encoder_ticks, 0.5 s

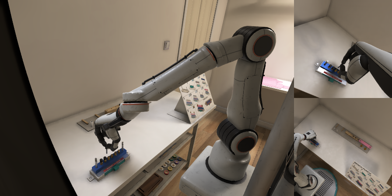R joints -48 2 123 -60 45 71, 470 329 901, 1 0 -100, 100 0 1, 0, tips 24 52 155, 26 78 158, 9 63 90, -14 61 81, -31 59 73. Torso joints 423. Base. Camera -19 693 1406, 57 -71 -41, -76 -65 7
1497,2075,3445,1370,2554,2860,0,24,52,155,26,78,158,9,63,90,-14,61,81,-31,59,73,423,0,0,2048

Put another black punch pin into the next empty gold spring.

1481,2078,3476,1327,2539,2926,0,25,56,153,27,73,155,9,64,89,-15,61,80,-31,59,73,423,0,0,2048
